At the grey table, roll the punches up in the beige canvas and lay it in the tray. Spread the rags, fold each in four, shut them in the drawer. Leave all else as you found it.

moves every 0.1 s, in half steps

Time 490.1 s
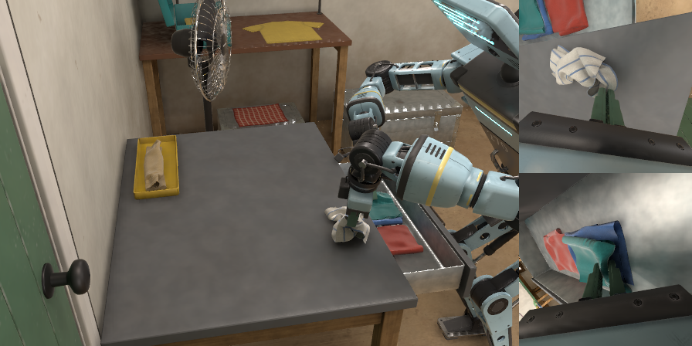C532 R579721564510580441487560579016e602664667 L547677480493597523479521405002e620634435

L495458505505496505500
R499496504 L495454507505496505500
R498494510502500500500 L494450509507496505500e506478499
R497490516 L492444511509494506500e502472502
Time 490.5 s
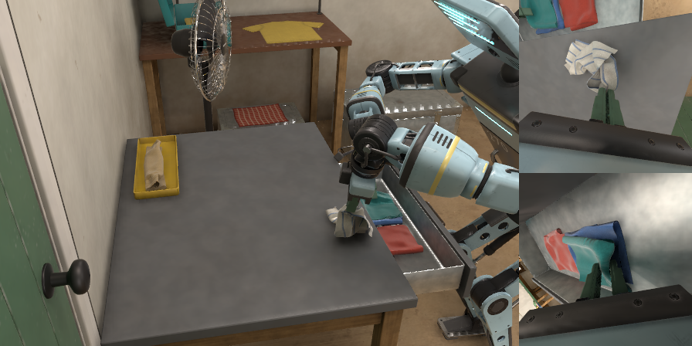C532 R579721565510580441487560579016e602663668 L546667481488596527481525405002e621630435

R497486518502500500503 L492442511509494506500
R497480520504500501500 L492442513511494508500
R497474518506500501500 L491442515512492510500
R497468520508500501500e501472506 L491442515512490510500
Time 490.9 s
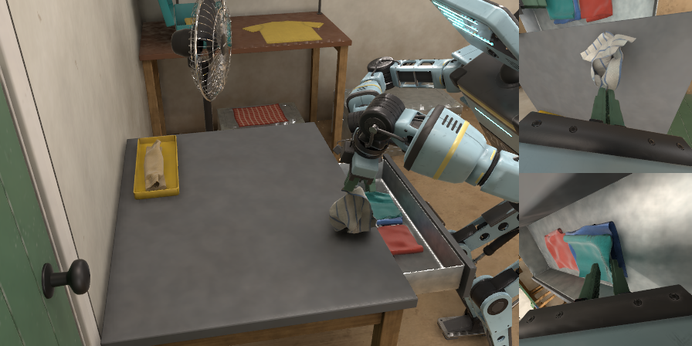C532 R578716569510582444486557581019e604661671 L544654484481592534484531406002e621626435

R497466518508500501500 L491448515511492508500
R498480512 L494468511505496505500
R499494504
hold
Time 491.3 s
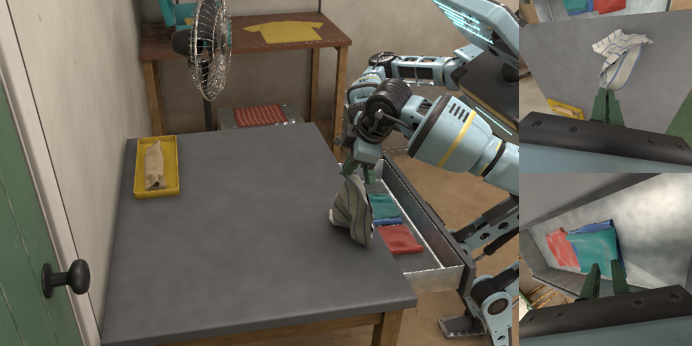C532 R578712572509584446486554583019e604657672 L543646486476590537487535407002e622623436

hold
hold
hold
hold
R494480509501496504503 L497478506506498503500
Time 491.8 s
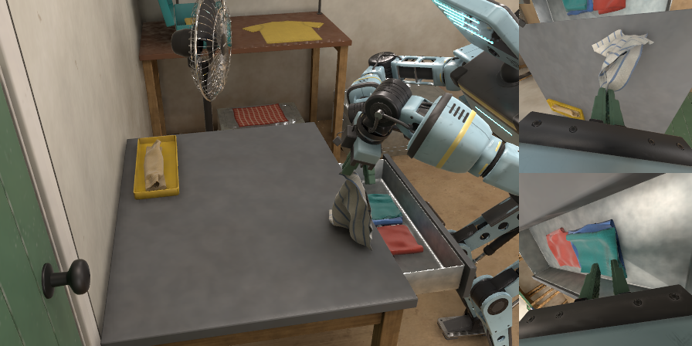C532 R578711572509584446486554583019e604657672 L543647486476590537487535407002e622623436

R491460519503494509504 L494456513511496508500
R486450522502492511500 L493448517512496510500
R480448521500492510500 L491452517513496508500
R474446520502492511500 L489452516513496508500
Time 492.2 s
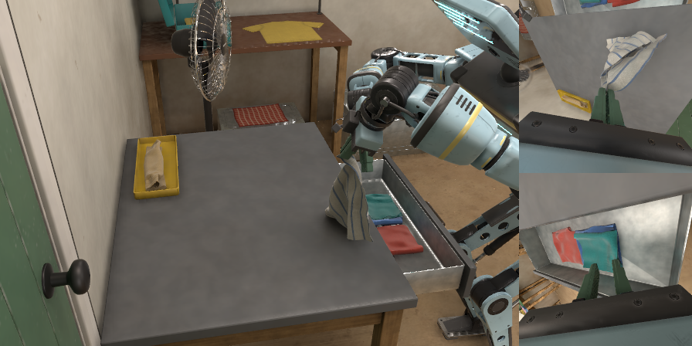C532 R575701576506585448478552582023e606652674 L541636489470585544487542410002e622622436

R473448518502492511504 L491456517511498508500e503482505
R472448511502492511500 L493458517511496508500e504484503
R473454506502492512500 L493464515511496508500
R470460497497490518500 L492470513509498508500
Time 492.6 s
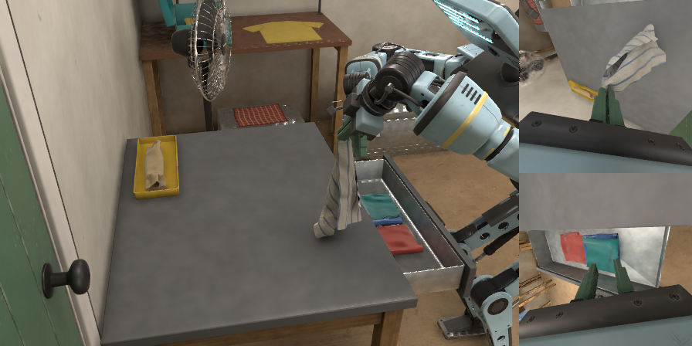C532 R569690579501586449468548582027e605648674 L540627493464579550487549414002e622619437

R471464491492486523500 L492472513507498505500
R470466483491484527500 L494470513506498503500
R467466478491484529503 L494472513506500501500
R465468470489484529500 L494474511506500503500
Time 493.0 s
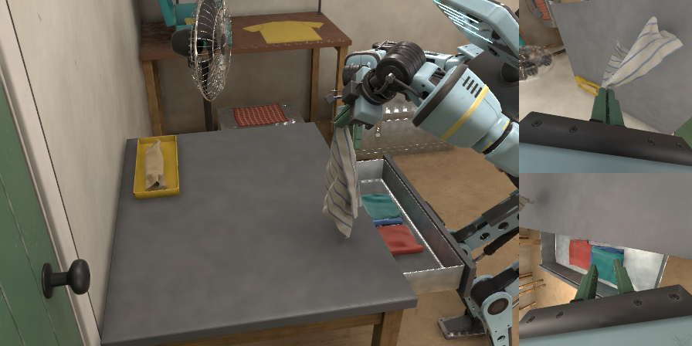C532 R562682576491582444450545574030e604647674 L538621496461575553486552416002e621617439

R461470465489486527500e484494485 L494478511506500503500
R460472461489486527500 L494478509506498503500
R459474455491484527500 L494480509
R456476448491484527500 L494480509504498503500
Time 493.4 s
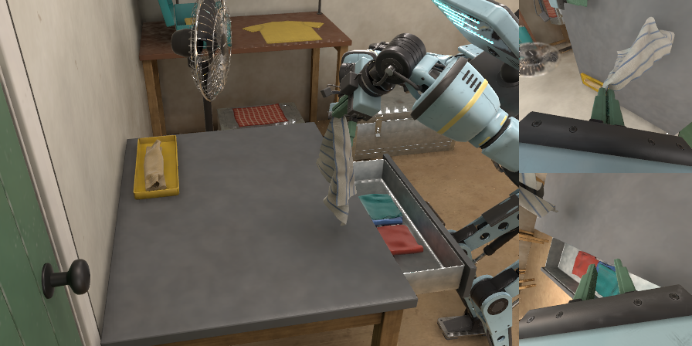C532 R553676567482575437433538564030e600647669 L537616498459573555486555418002e620616441

R455478442489484529503 L494484509506500503500
R454480438489484529500 L494488509506500503500
R456482438492486525500 L497492508506498501500
R472490459495492515500 L497494504
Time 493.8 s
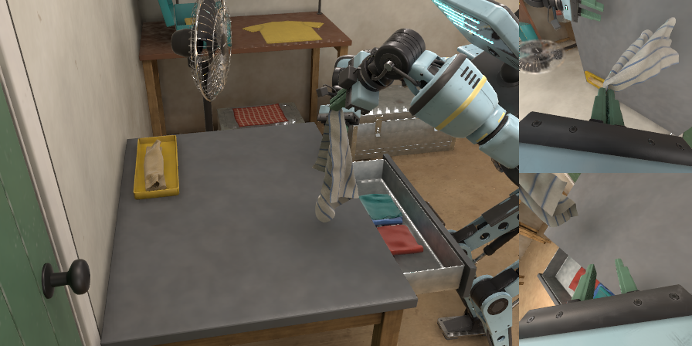C532 R543671553476566429419527553033e593649660 L536613500458570558486558420002e619615442

hold
hold
L502500502
R500500500 Le502494498
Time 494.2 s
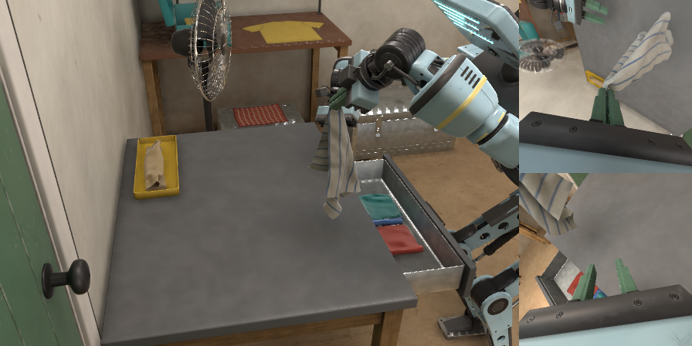C532 R542671552475565428418525552033e592649659 L536613500458569558486558420002e619615443

hold
hold
hold
hold
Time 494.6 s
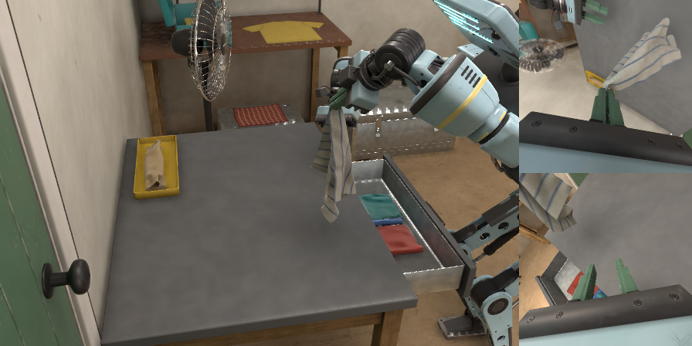C532 R542671552475565428418525552033e592649658 L536613500458569558486558420002e619615442

hold
hold
hold
hold
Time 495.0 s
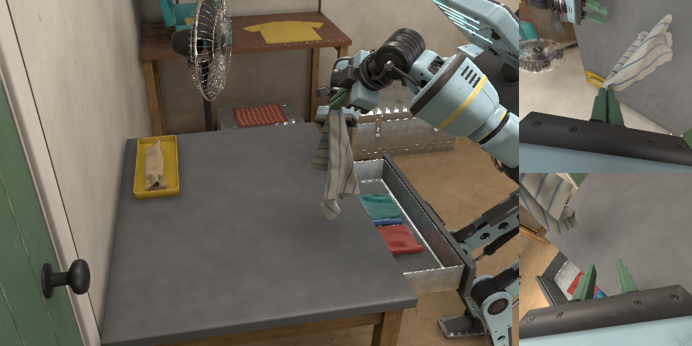C532 R542671552475565428418525552033e592649658 L536613500458569558486558420002e619615442

hold
hold
hold
hold
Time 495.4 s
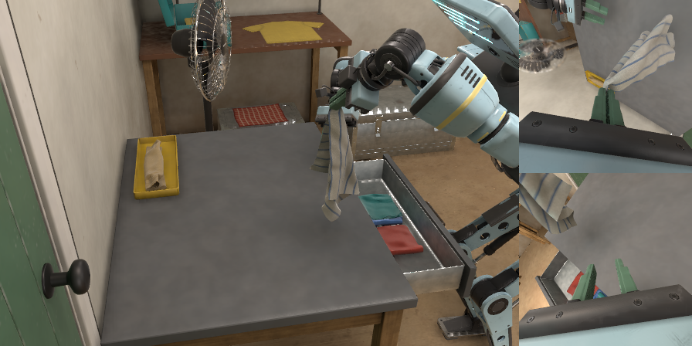C532 R542671552475565428418525552033e592649658 L536613500458569558486558420002e619615442

hold
hold
hold
hold
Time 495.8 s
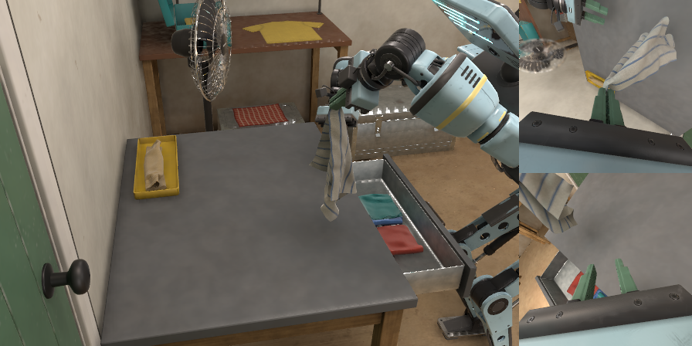C532 R542671552475565428418525552033e592649658 L536613500458569558486558420002e619615442

hold
hold
hold
hold
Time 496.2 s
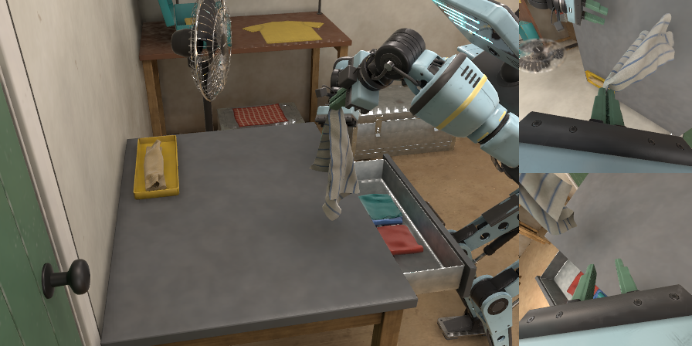C532 R542671552475565428418525552033e592649658 L536613500458569558486558420002e619615442

hold
hold
hold
hold
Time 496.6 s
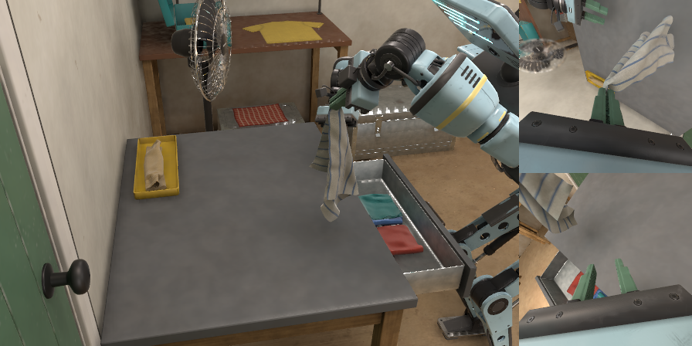C532 R542671552475565428418525552033e592649658 L536613500458569558486558420002e619615442

hold
hold
hold
hold
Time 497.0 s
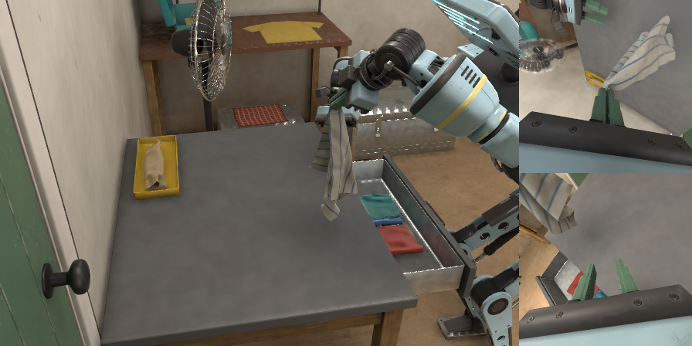C532 R542671552475565428418525552033e592649658 L536613500458569558486558420002e619615442

hold
hold
hold
hold
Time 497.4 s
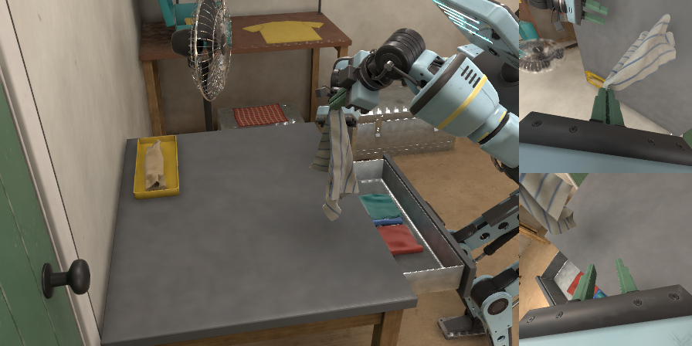C532 R542671552475565428418525552033e592649658 L536613500458569558486558420002e619615442

hold
hold
hold
hold
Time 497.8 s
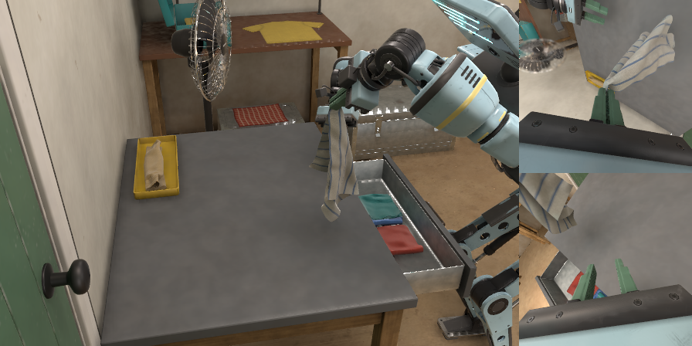C532 R542671552475565428418525552033e592649658 L536613500458569558486558420002e619615442

hold
hold
hold
hold
hold
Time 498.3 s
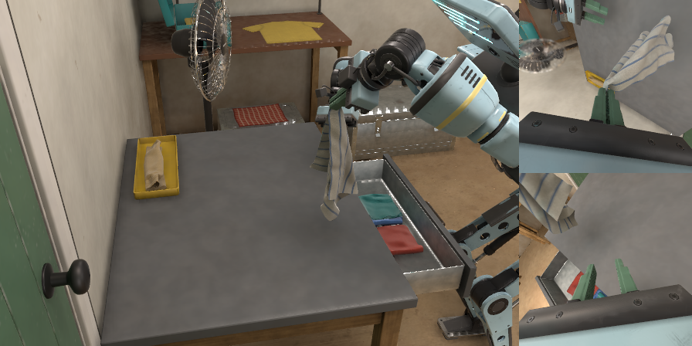C532 R542671552475565428418525552033e592649658 L536613500458569558486558420002e619615442

hold
hold
hold
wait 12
R501496496500504486500 L508502503500504502500
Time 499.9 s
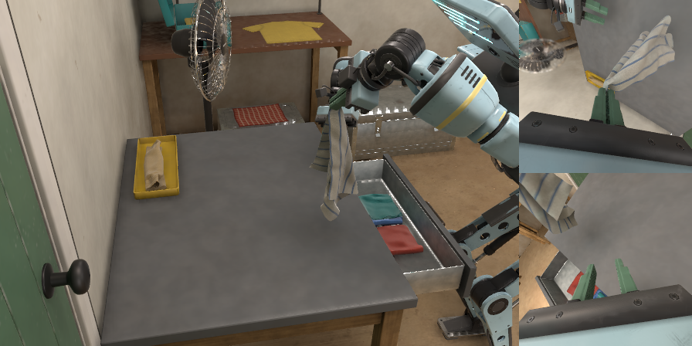C532 R542671552475565428419527552033e592649658 L536613500458569558486558420002e619615442

R502492490502510474500 L513506508500510502500
R500490488505512468500 L515508509500510500500
R500492488505512468500e482476473 L515508509500510498500
R502492488505512468500e483480471 L514506511500510498500
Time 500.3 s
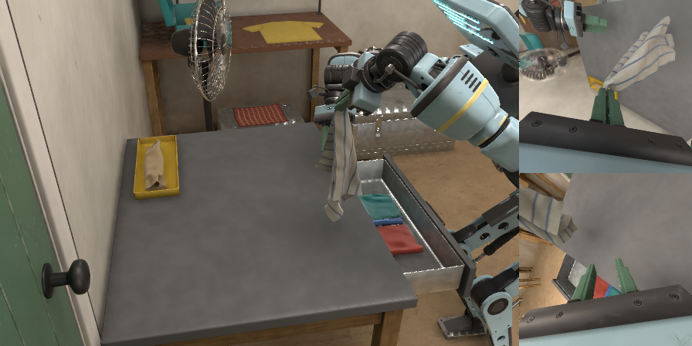C532 R543669549485572432432543560033e588646653 L539615502462570561480558421002e620616441

R502492490505512468503e485488471 L514506511502510500500
R502492490503512468500e485490469 L515506509502510500500
R500494490503512468500e487490471 L513506506500510500500
R500494490505512468500 L515504509500510500500
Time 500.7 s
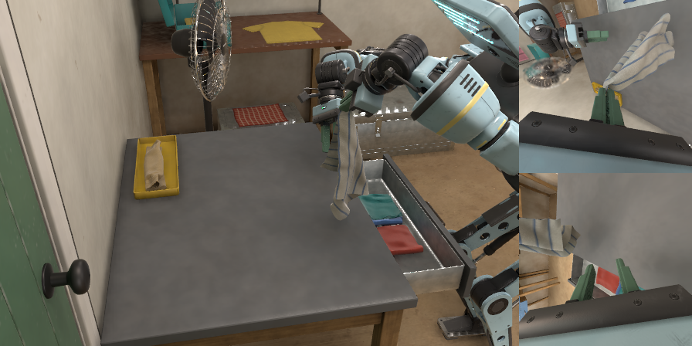C532 R543667547498576435450555567036e585643647 L542616504467569564474558423002e620618440

R502494490505512468500 L513506508500510500500
R502492490503512468500 L511506506500510500500
R502494490503512468500 L511506508500510500500
R499494492505512468500 L513504508500510500500
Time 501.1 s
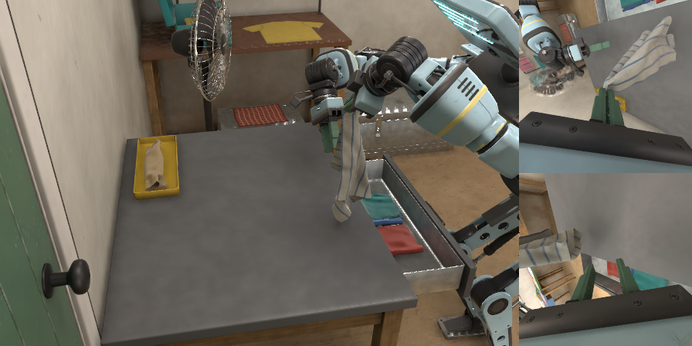C532 R543666545511577437472563572036e583642640 L545617506472569566468558425002e619619440

R499494492505510468500 L513504508500510500500
R501494492503510468500 L511504506500510500500
R501496492503512468503 L509506506500510500500
R501496494505512468500 L509504506500510500500
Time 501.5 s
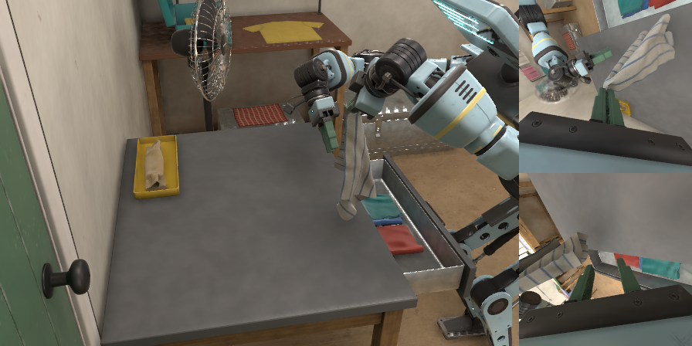C532 R543665543523575438491565576039e581642633 L547618507476569568463558428002e619621440

R501496492505512468500 L509504506500510500500e502496500
R499494492505512468500e494494473 L509504506500508500500e498498498
R501496494503512470500 L509504506500508500500e498500502
R501494494503512470500 L509502506500510500500e495504503
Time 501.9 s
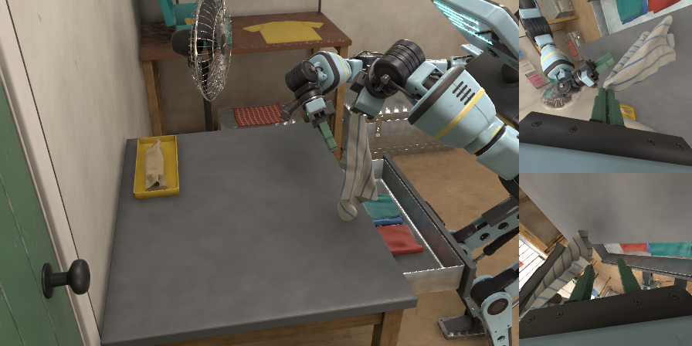C532 R544664542537569438516561578039e580641627 L549619508481569569458558431002e619620440

R501498496505512468500 L507504505500510500500e493506505
R499496494505512468500 L505502505500510500500e497500506
R501500494506512466500 L506506503500510498500
R501496494503512468500 L506502503500510500500
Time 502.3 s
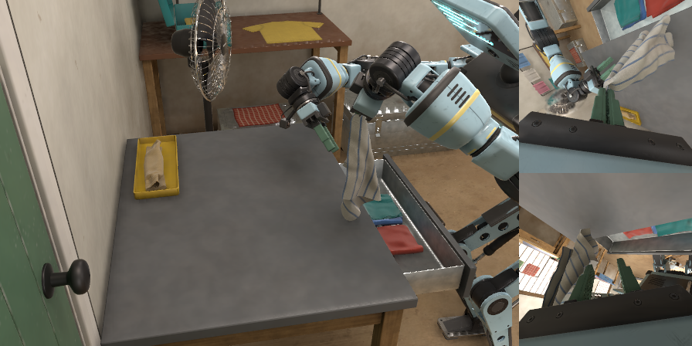C532 R544663540547561437537551577039e579642622 L551620509487569571453558434002e618621442

R501494496503512470503 L508500503500510500500
R501498496503512468500 L506502503500510500500
R501498496505512468500 L504502503500510500500
R500500498505512468500 L504502503500510500500
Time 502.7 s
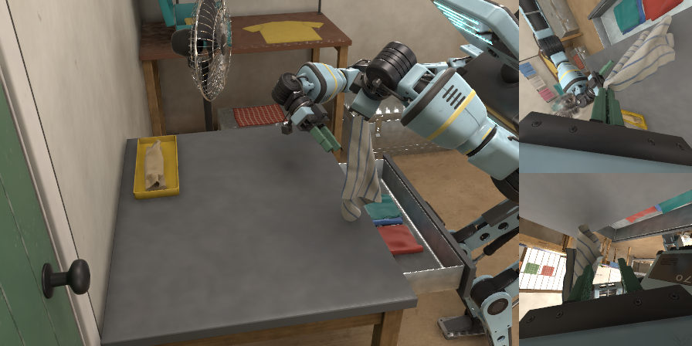C532 R544662540555551434555537574042e578644618 L552620510492569571448558438002e616622443

R500498498503512468500 L505502505500510500500
R500498498503512468500 L504502503500508500500
R500498498505510468500 L502502500500510500500
R500500498505510468500 L502500502500510500500e487516516
